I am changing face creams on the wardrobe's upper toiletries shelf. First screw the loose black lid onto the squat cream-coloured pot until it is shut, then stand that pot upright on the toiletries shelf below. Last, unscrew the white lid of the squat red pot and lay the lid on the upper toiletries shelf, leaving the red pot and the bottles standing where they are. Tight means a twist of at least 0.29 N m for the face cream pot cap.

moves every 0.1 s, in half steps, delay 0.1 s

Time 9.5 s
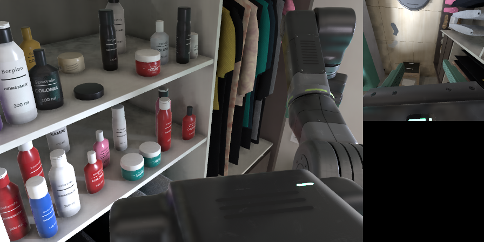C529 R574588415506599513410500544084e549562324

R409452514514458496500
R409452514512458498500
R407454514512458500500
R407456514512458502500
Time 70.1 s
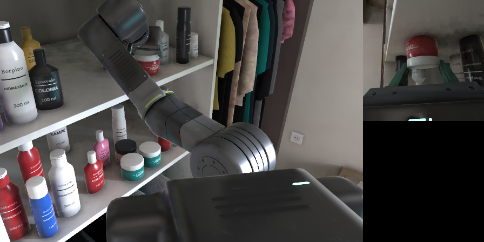C529 R476563455513559580401500516065e519570344

R506500497500530500500
R505500495500524500500
R506502497500516500500
R506506501498508500500
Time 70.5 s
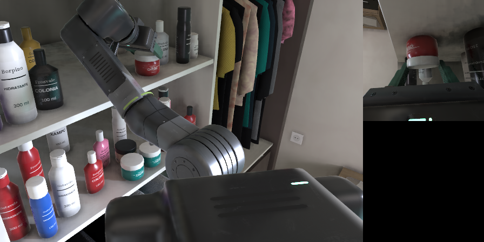C529 R477563454532559574408500539065e509577352

R505512505
R503516508496500501500
R503518506494500501500
R500518502
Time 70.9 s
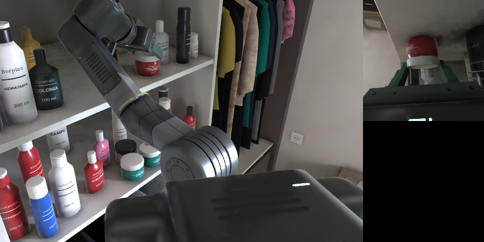C529 R477563454533559574409500541065e508577352

R500518498
R497520496
R497520492
R495520493
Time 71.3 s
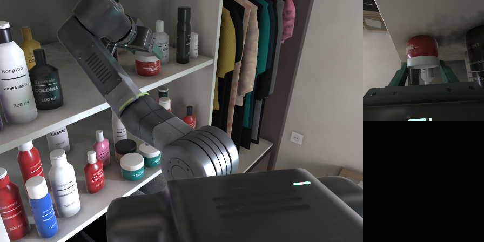C529 R477563454533559574409500541065e508577352

R495518495
hold
hold
hold
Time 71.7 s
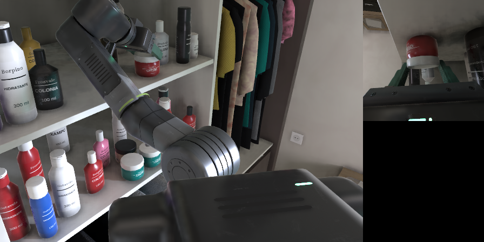C529 R477563453533559574409500541065e508577351

R500512498496500501500
R502508498
R504502497498498500500
R504498499
hold
R504498497
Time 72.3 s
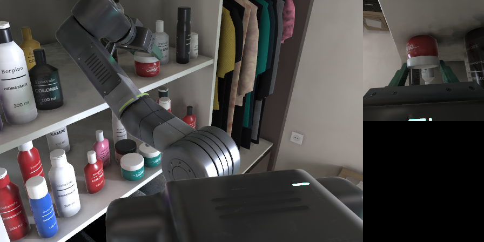C529 R477563452533559573409500541065e508577351

R506498497
hold
hold
hold
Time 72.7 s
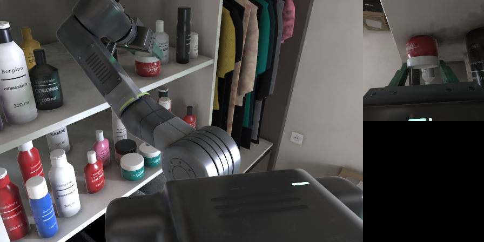C529 R477563452533560573409500541065e509576351

R502498498502500500511
hold
hold
hold
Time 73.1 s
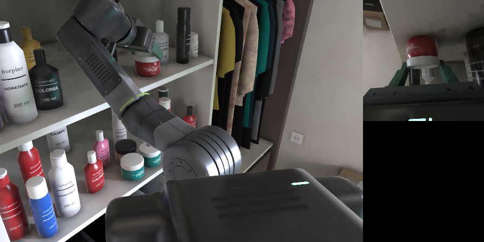C529 R477563452533559574409500541065e509576351

hold
hold
R507506507498500500500
R511516523494498501500
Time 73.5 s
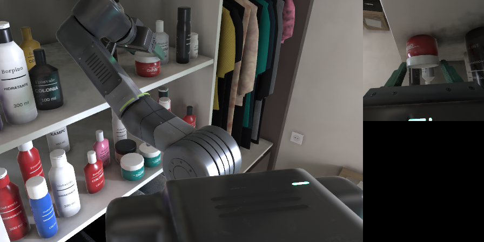C529 R478563453533559573409500541076e509576351

R515522534492496503500
R518526540491496505500
R517524534492496503500
R514520524494498503500
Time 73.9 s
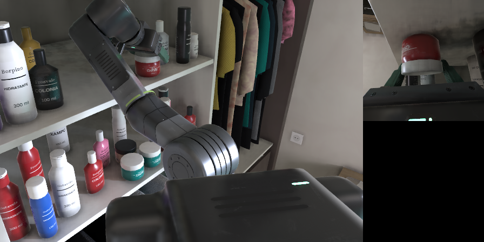C529 R480568460530564571408500539076e509578355

R510516513494498503500
R507514507
R503510504498500500500
hold
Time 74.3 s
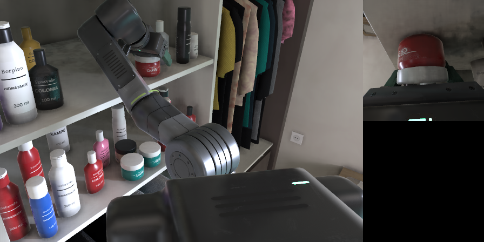C529 R482572463528567569407500537076e510579358

R502502500
hold
hold
R502504502504500499500
R504504501506500497500
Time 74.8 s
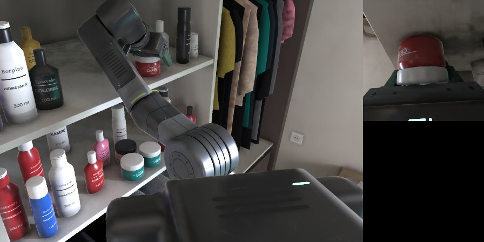C529 R481572463528567569407500537076e510578358

R504506501
hold
hold
hold
hold
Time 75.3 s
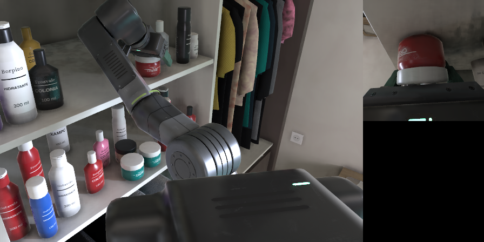C529 R482572463528567569407500538076e510578357

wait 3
R501506504504500497460
R501506504504500497460
R501506504504498497460
hold
R503508504504500497460
R503506504504500497490
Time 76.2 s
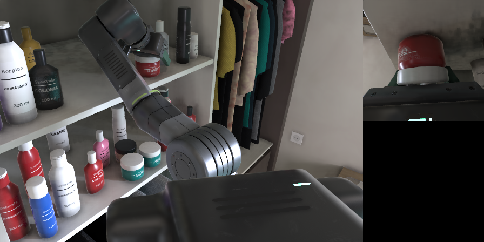C529 R482572463528566569407500537065e510578357

R503508506504500497490
R503512508507500495490
R503516510511498492500
R503520510513496490500
R506522511512494488500
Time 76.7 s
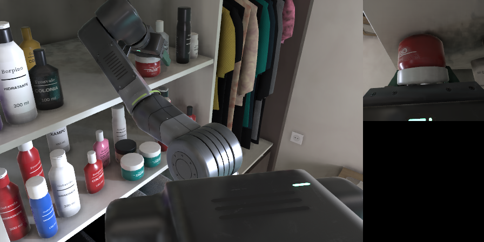C529 R482571463528565570407500538065e511578356

R506526513514492486500
R504526516514492486500
R505528518514490486500
R503528520514488486500
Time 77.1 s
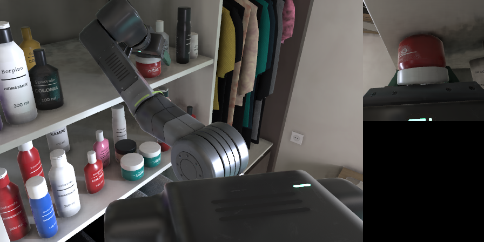C529 R482571462527564572406500534065e513576354

R503530520514486486500
R501530520514484486500
R501530520514484488500
R501530520514484488500
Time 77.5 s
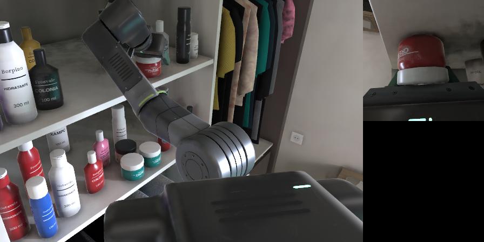C529 R481571463521563574404500527065e515574352

R503530520514486488500
R503530520514488488500
R505530519514490488500
R505530519
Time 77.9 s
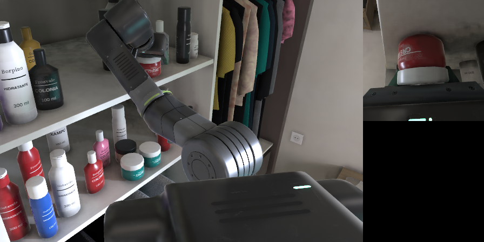C529 R480571463515564576402501519065e517573351

hold
hold
R505530519513496490500
R503528520511492492500
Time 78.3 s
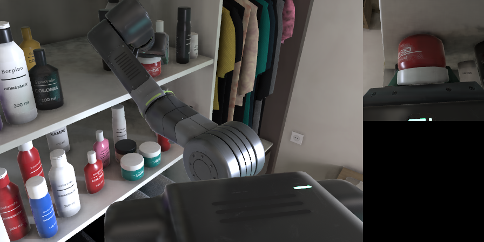C529 R480571463514563576401501517065e517573350

R499528520513486492500
R495526519513480492500
R493526519511476494500
R492526517511476494500
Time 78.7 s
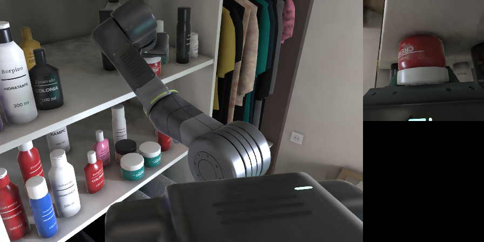C529 R478571463504564576400500504065e520571348

R492524517513476494500
R492524515512476496500
R492524515510480497500
R494522513508486497500
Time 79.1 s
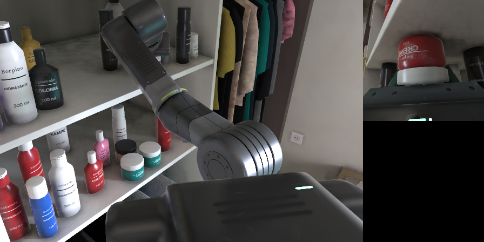C529 R476571463492564576401501489065e523570346

R496516511504494499500
R497510507500498500500
R499506506500500500500
hold
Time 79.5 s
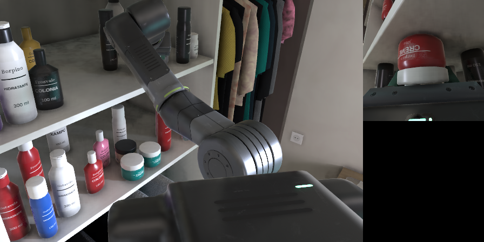C529 R475571463489566574401500485065e523570347

hold
hold
R504502499502500500511
R506500497500500500500
R506498497
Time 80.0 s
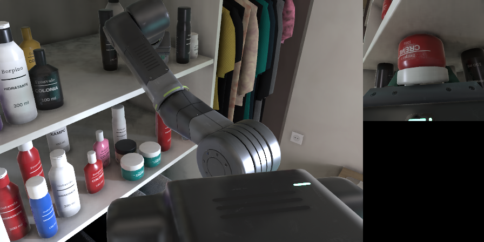C529 R475572464490566574401500486065e523570347

hold
R509494491502510500500
R512488484502522500500
R514482474504538499500
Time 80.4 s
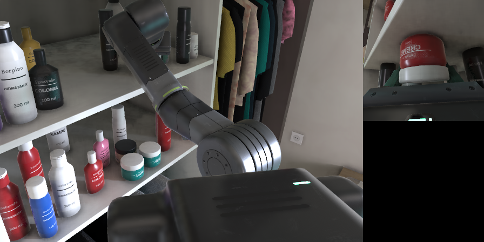C529 R477570462496566575400501494076e522570347

R515478465506552499500
R510474462506558499500
R505476463506556499500
R500482472506544499500
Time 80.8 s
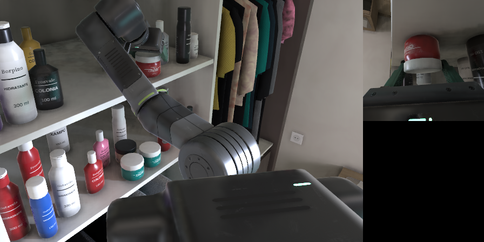C529 R478566455522563574404500528076e515573348

R499488480504532497500
R502494490
R504500497500506500500
hold
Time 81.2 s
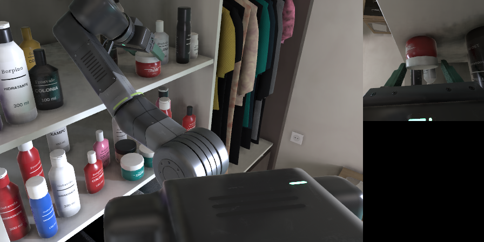C529 R478563452537562570411500546076e505579354

hold
hold
hold
hold
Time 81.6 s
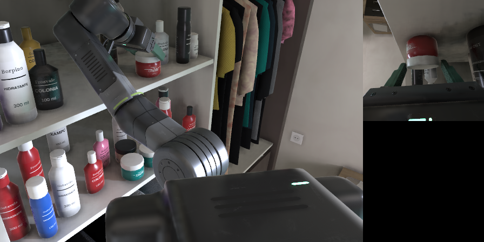C529 R478563452537562570412500547076e505580355

R502500500
hold
hold
R504500497
hold
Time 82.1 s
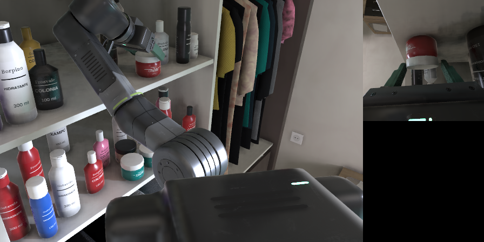C529 R478564452537562570412500547076e504580355

R504500497500500500460
R502500500500500500460
R502500500500500500460
R504500499500500500460
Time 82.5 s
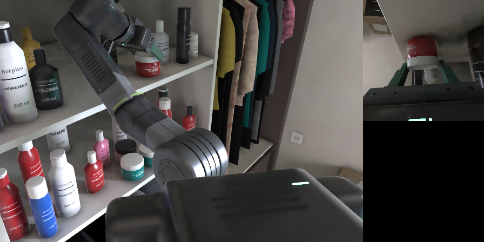C529 R478564452537562569412500547065e504580355

R504500497500500500490
R504500497500500500490
R504504499498500500490
R505512503
R505518505496500503500
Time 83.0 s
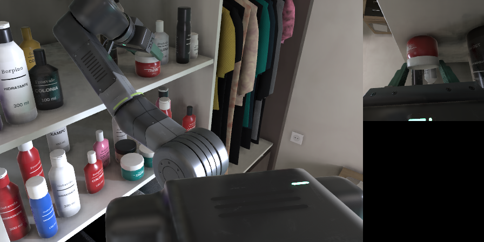C529 R478564452537562569412500547065e505579354

R505522507494500503500
R503526510492496501500
R504526512492490501500
R504528512492482501500
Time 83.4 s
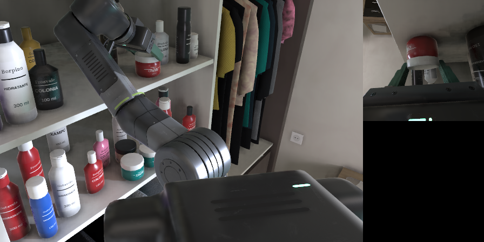C529 R478564452536562570411499546065e506579354

R502526512494478499500
R502526512494474499500
R502526512494470499500
R501526510494466499500
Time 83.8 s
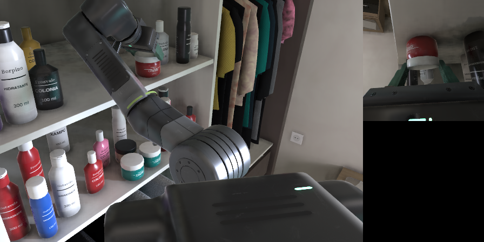C529 R477564452524562575405499531065e513573348

R500524510494462499500
R500524510493458497500
R499522508493452497500
R499522508495448497500
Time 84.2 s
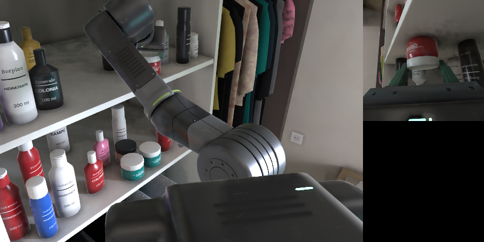C529 R477564452499562578400499499065e526567339

R499520506495446497500
R497520505495446497500
R497520505495446497500
R497520505495444495500
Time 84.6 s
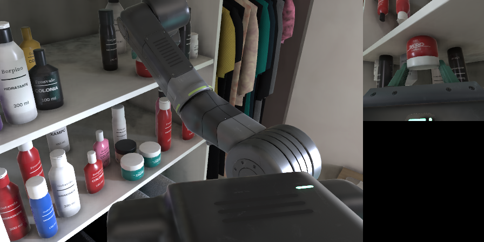C529 R476564452471562573407499464065e533565336

R497520505497444494500
R496520503497444496500
R496520503497444494500
R496520503499446494500
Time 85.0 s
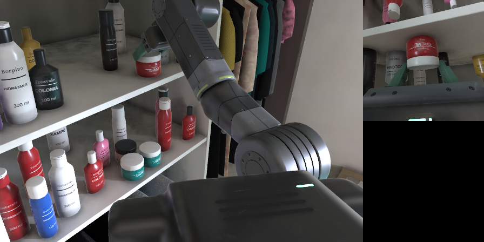C529 R476564452444562555429500429065e536565339

R498518502499448496500
R498518502499450496500
R498518502499456496500
R499518504499464496500
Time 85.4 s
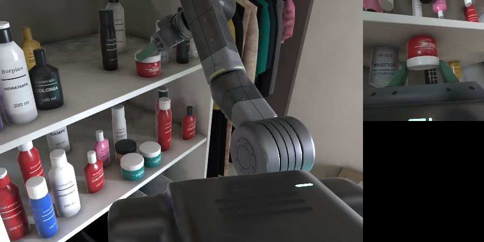C529 R475563451427562530462500408065e535569352

R499518504501472496500
R501516504501482496500
R503508504502492498500
R504504501502498500500
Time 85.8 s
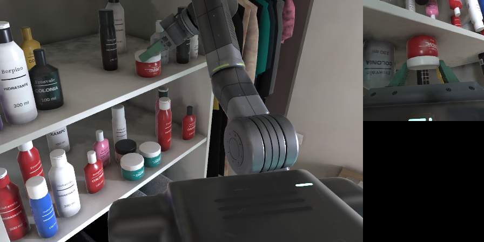C529 R475563450423562514482500402065e534574362

hold
hold
R504502499502498500511
R504500497
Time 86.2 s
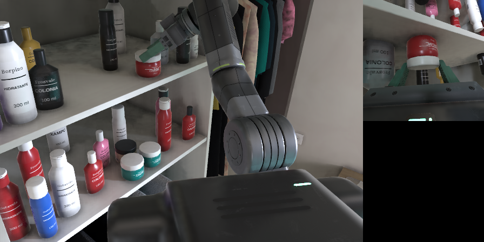C529 R475563451423562513483500401065e534574362

hold
R504500497500504498500
R504500497500516500500
R502498498502532500500
